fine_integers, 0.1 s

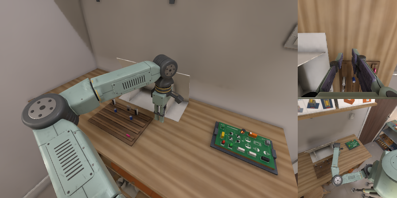R 673 -51 101, 1 -1 -100, -86 50 -1, 25. Base. Camera 242 1 541, 78 1 -62, 1 -100 0
67317,-5140,10070,15654,-27235,177,2525,0,0,0

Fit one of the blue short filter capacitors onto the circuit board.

69254,382,9870,15693,-27256,104,2528,-6,-18,0
